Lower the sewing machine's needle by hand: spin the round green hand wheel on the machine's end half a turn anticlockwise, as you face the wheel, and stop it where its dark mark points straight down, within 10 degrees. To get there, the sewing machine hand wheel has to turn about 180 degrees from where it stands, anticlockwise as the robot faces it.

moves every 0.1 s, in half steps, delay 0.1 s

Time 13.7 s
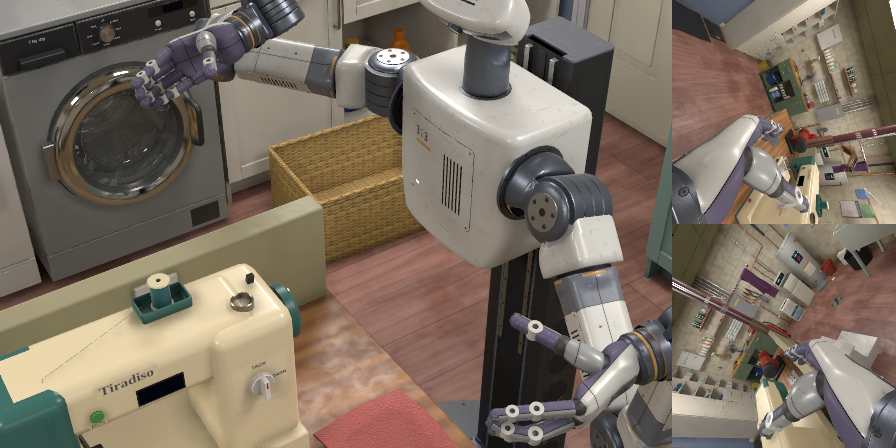C537 R440681576481505402406528519096t515488623i521606624m504606625r487607622l472604602e441721675 L544702450404489526528467590096t515512623i521394624m504394625r487393622l472396602e597779488

hold
R500496500 L500496500
R500488500e500488500 L500488500e500488500
R500476500e501476502 L500476500e499476503
R500464500e501464502 L500466500e499464503
R501456502e500456500 L500456500e502456499
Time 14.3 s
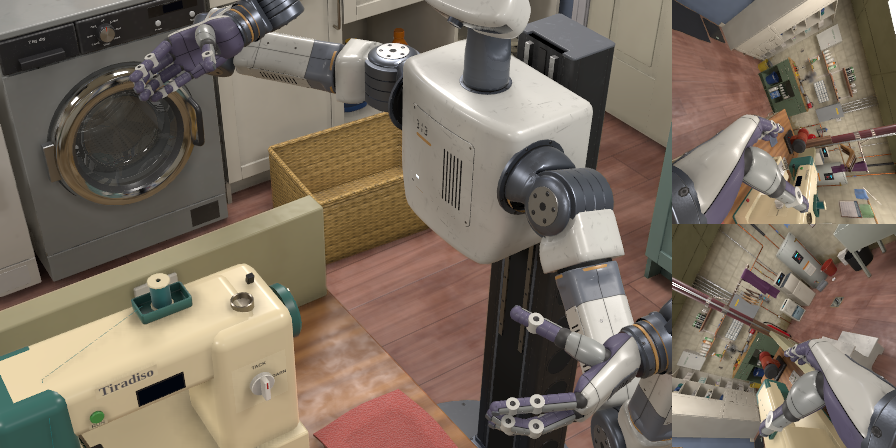C537 R439677576482504402406528519096t515488623i521606624m504606625r487607622l472604602e441718675 L544699450404489526528467590096t515512623i521394624m504394625r487393622l472396602e597776488

R500448500e499452496 L500448500e502450495
R500448500e499452496 L500448500e502450495
R500452500e499454498 L500452500e501452496
R500458500e500458500 L500458500e500458500
R500460500e500458500 L500460500e498460501
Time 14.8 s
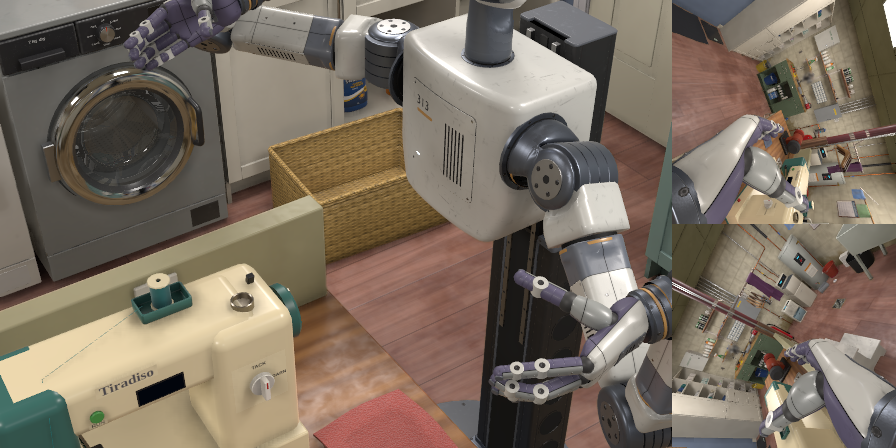C537 R440663576481504402406528519096t515488623i521606624m504606625r487607622l472604602e441706674 L544685450404489526528467590096t515512623i521394624m504394625r487393622l472396602e597763487

R500460500e500458500 L500458500e500460500
R500460500e500460500 L500460500e500460500
R500460500e500460500 L500460500e500460500
R500458500e500460500 L500460500e500460500
R500462500e500462500 L500462500e501462502
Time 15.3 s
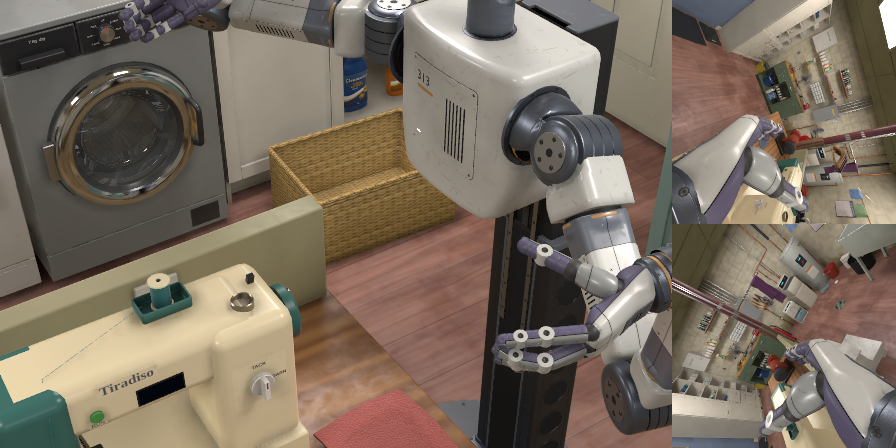C537 R440653576481504402406528519096t515488623i521606624m504606625r487607622l472604602e441695674 L544674450404489526528467590096t515512623i521394624m504394625r487393622l472396602e597752487

R500460500e500460500 L500460500e501460502
R500458500e500458500 L500458500e498458501
R500458500e500456500 L500458500e498458501
R500460500e501458502 L500460500e500460500
R500462500e501460502 L500460500e500460500
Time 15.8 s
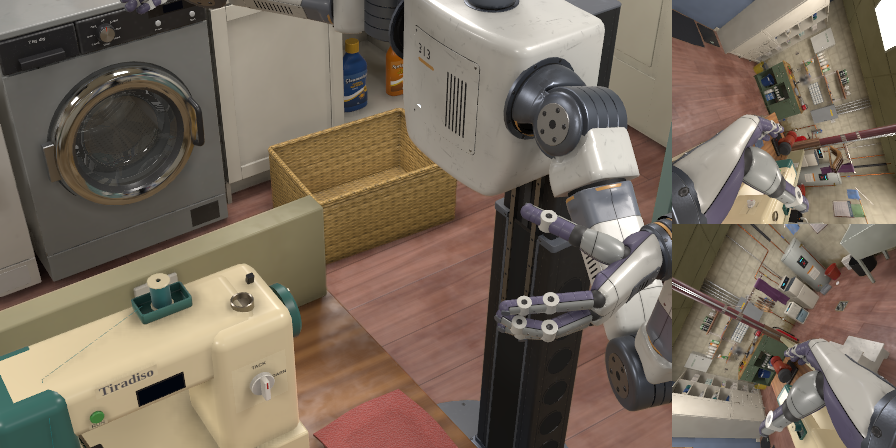C537 R440641576481505402406528519096t515488623i521606624m504606625r487607622l472604602e441684674 L544663450404489526528467590096t515512623i521394624m504394625r487393622l472396602e597741487

R500468500e501464504 L500468500e498466505
R500478500e501474504 L500480500e496476508
L500492500
L500498500
hold
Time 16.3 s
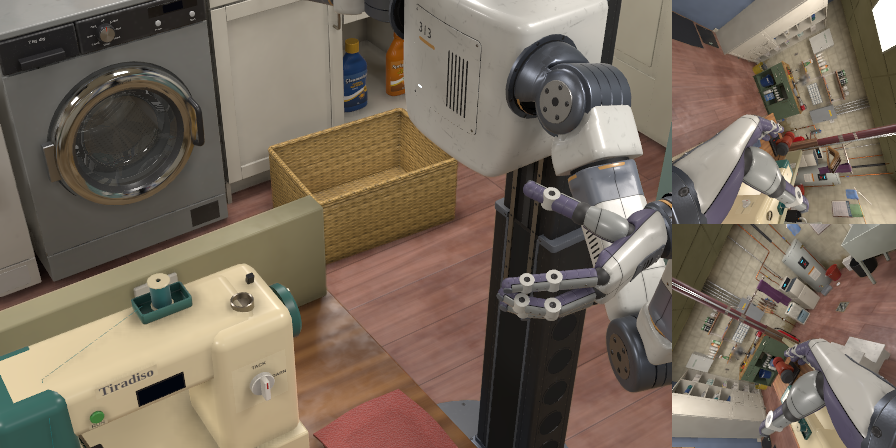C537 R440636576481505402406528519096t515488623i521606624m504606625r487607622l472604602e441676675 L544658450404489526528467590096t515512623i521394624m504394625r487393622l472396602e597734488

hold
hold
L489506504490496497500
L475516507479492495500
L458528513467488491500
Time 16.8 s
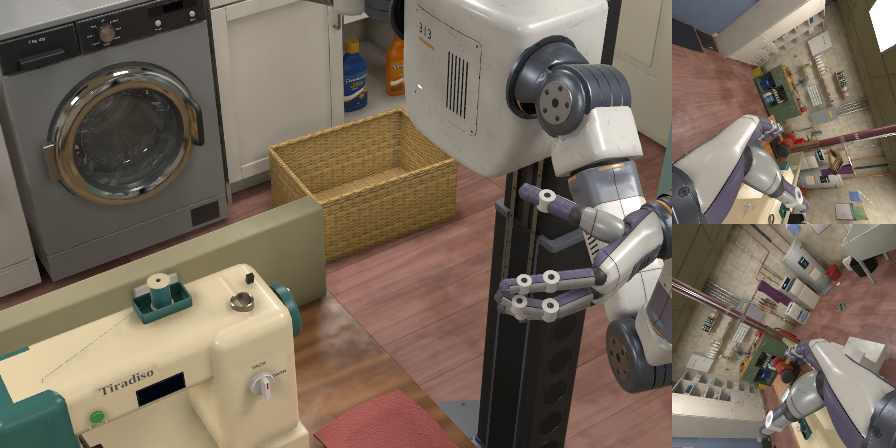C537 R440636576481504402406528519096t515488623i521606624m504606625r487607622l472604602e441676675 L542659450403491524526471592096t515512623i521394624m504394625r487393622l472396602e597734488

L445538518455484487500
L440544522447482488500
L439546526443484489500
L441550530440484488500
L443552531441486490500
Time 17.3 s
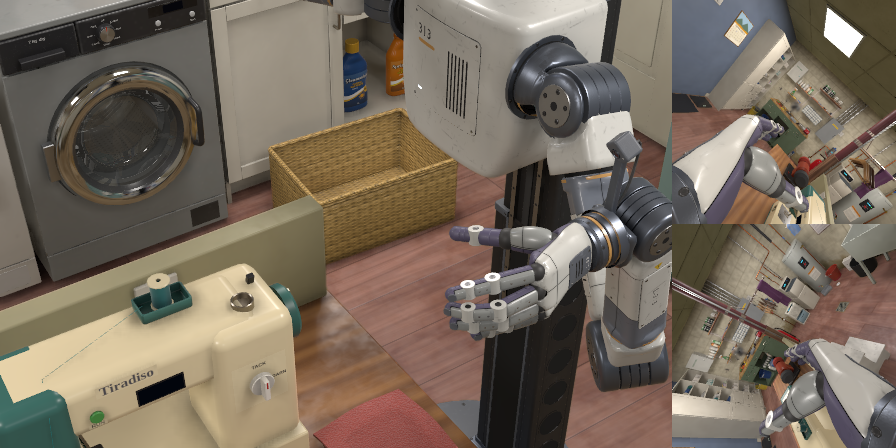C537 R440636576481504402406528519096t515488623i521606624m504606625r487607622l472604602e441676675 L527670455401510510511514598096t515512623i521394624m504394625r487393622l472396602e593746500

L447554534441486490500
L448556538441486490500
L450558544440488488500
L456558548442488487500
L462558554442488487500
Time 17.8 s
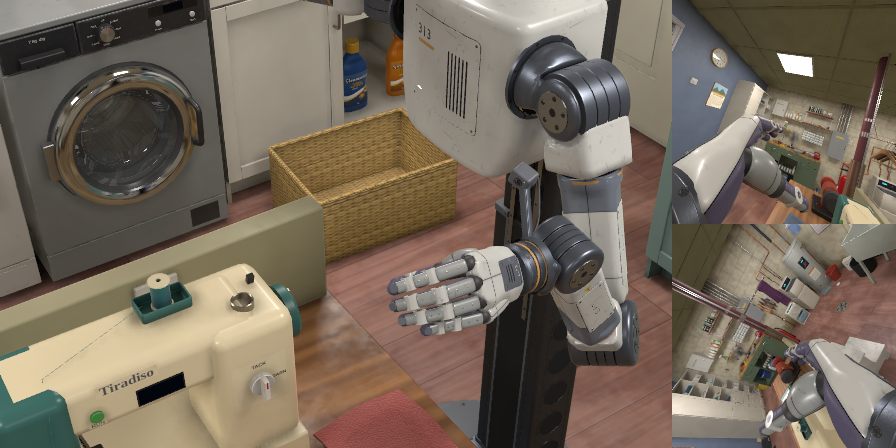C537 R439636576481505402406528519096t515488623i521606624m504606625r487607622l472604602e441676675 L513686464403521488504563577096t515512623i521394624m504394625r487393622l472396602e592759523

L467558561442490487500
L473560567441492485500
L481560575441492485500
L487558581441494485500
L491558586444496486500
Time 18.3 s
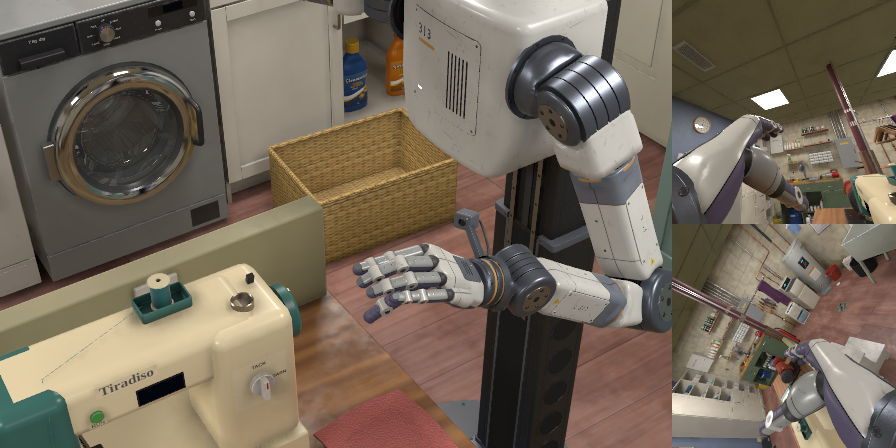C537 R440636576481504402406528519096t515488623i521606624m504606625r487607622l472604602e441676675 L506702482408521467509593535096t515512623i521394624m504394625r487393622l472396602e609759541

L492560590444496486500
L491562593444498486500
L485564593443498485500
L479568589443500485500
L470574581443500485500
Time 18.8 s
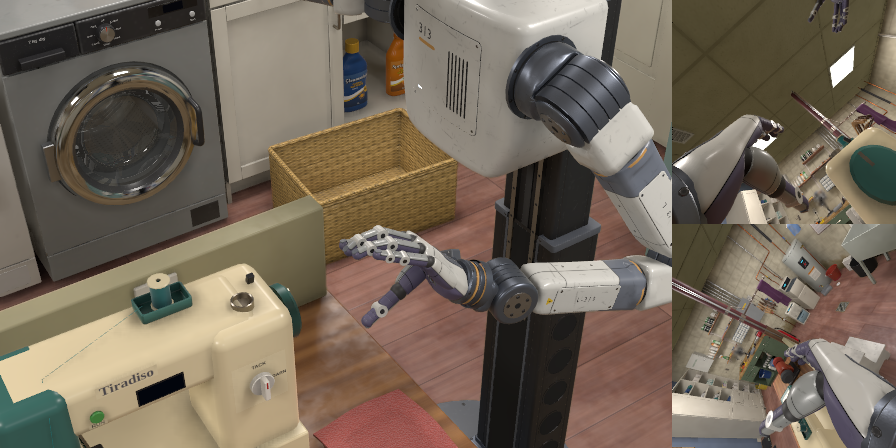C537 R440636576481504402406528519096t515488623i521606624m504606625r487607622l472604602e441676675 L504718506412512454522596484096t515512623i521394624m504394625r487393622l472396602e627750548

L461576574445498484500
L456570565450498484500
L455564557454500485500
L464546541466500489500
L475530524478500493500
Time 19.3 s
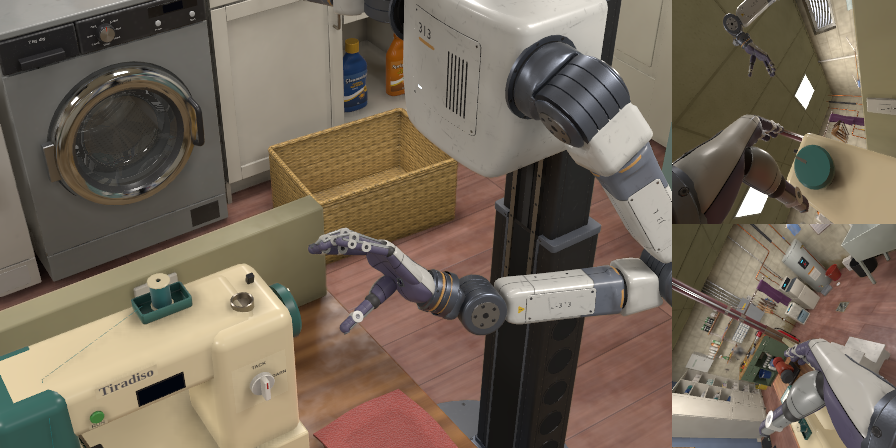C537 R439636576481504402406528519096t515488623i521606624m504606625r487607622l472604602e441676675 L494736524414501449534576444096t515512623i521394624m504394625r487393622l472396602e625752548

L488514509
L496504501
L499500498499502498500
hold
hold
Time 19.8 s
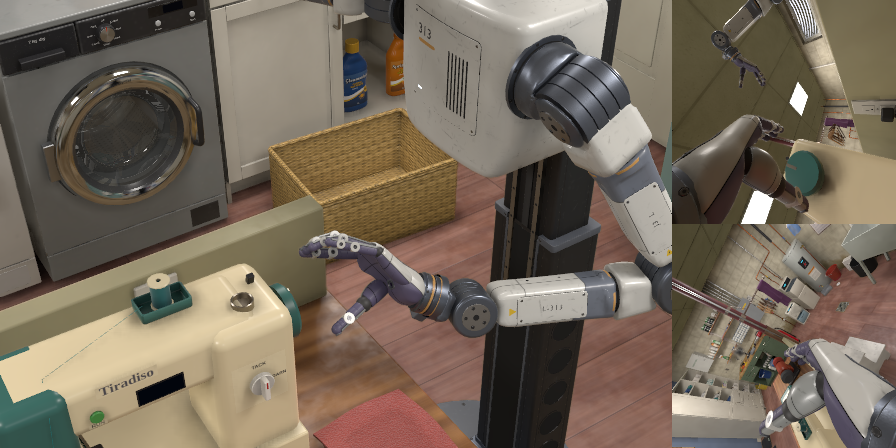C537 R440636576481504402406528519096t515488623i521606624m504606625r487607622l472604602e441676675 L491738526414500450535571439096t515512623i521394624m504394625r487393622l472396602e623753547

L486500486
L473500472
L463500462502500499500
L460500461t500496501i500504501m500504500r500504500l500503502
L463500469t500491502m500503500
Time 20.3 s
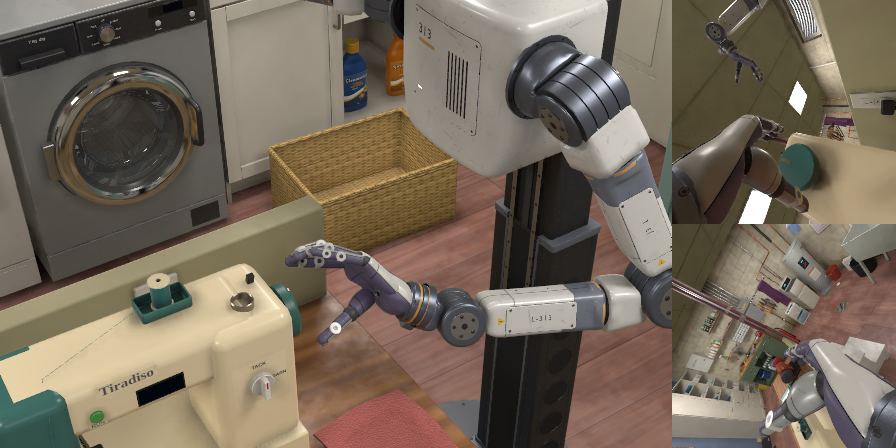C537 R440636576481504402406528519096t515488623i521606624m504606625r487607622l472604602e441676675 L485738520414500450536571439096t515512623i521395624m504394625r487393622l472396602e618755543

L471500479t500497501i500505501m500504500r500504500
L480500486t500488500i500513500m500512500r500512500l501509504
L486498492t500489500m500512500r500512500l501509504
Li500510499m500512500r500512500l500508504
Lt500504499i500496500m500505500r500505500l500506502
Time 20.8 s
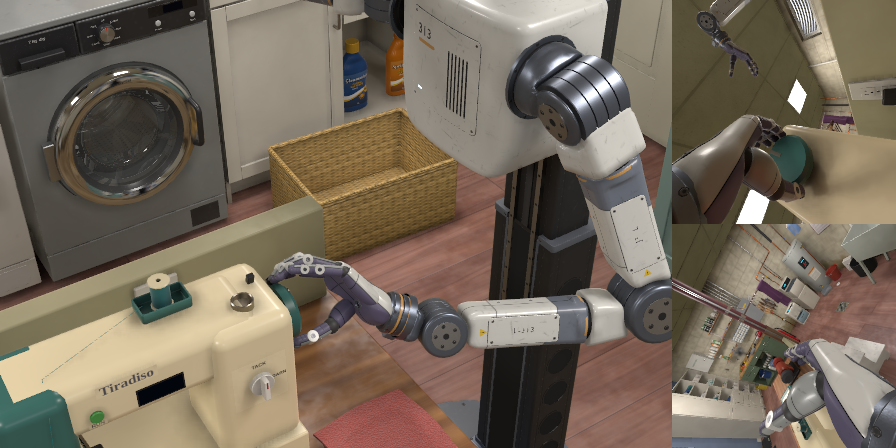C537 R440636576481504402406528519096t515488623i521606624m504606625r487607622l472604602e441676675 L479738516414500450536571439076t515498625i521408625m504408625r488408622l473406607e611758537

Lt500494501i500505501m500501500r500504500l500505501
Lt501478500i500513501m500504500
Lt502463496i499521499m500509499
Lt502461495i499522499m500512499
L500500500503500501500i499523499r500501500l499497499
L500500500514500508500m501513499
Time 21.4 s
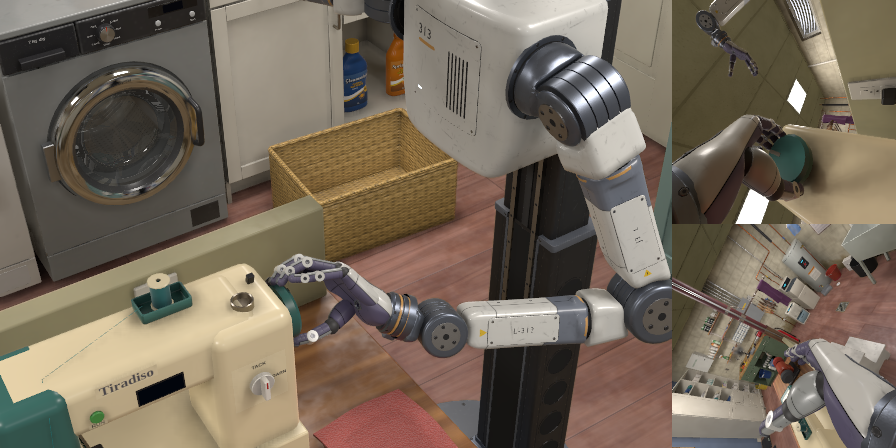C537 R440636576481504402406528519096t515488623i521606624m504606625r487607622l472604602e441676675 L479738515414501450536571439072t515495625i521408625m504409625r488413622l473415610e611758537

L500500500530500519500
L500500500551500530500
L500498500570498540500
L500498500581498547500
L498498501584498550500
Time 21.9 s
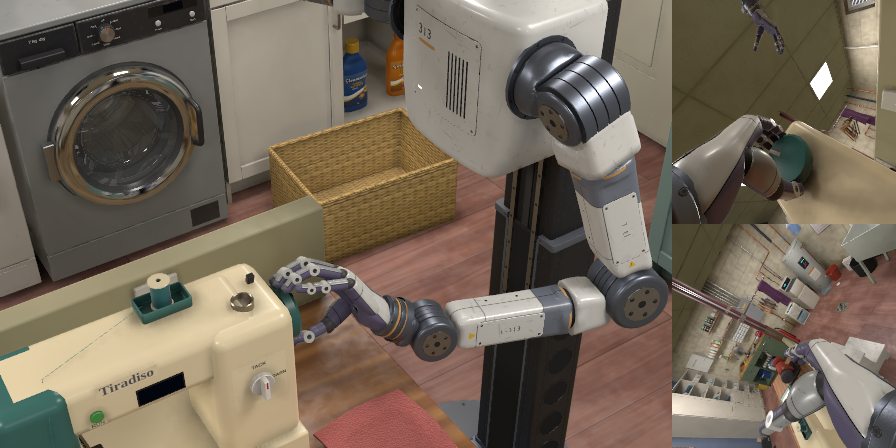C537 R440636576481505402406528519096t515488623i521606624m504606625r487607622l472604602e441676675 L479738516414501450519593469072t515496625i521408625m504409625r488414622l473416611e605761552

L500498500584500550500e454498572
L500498500587500551500e467498538
L499496498586500549500e473500518
L501496497589498551500e473502512
L501498497586498549500e472504500
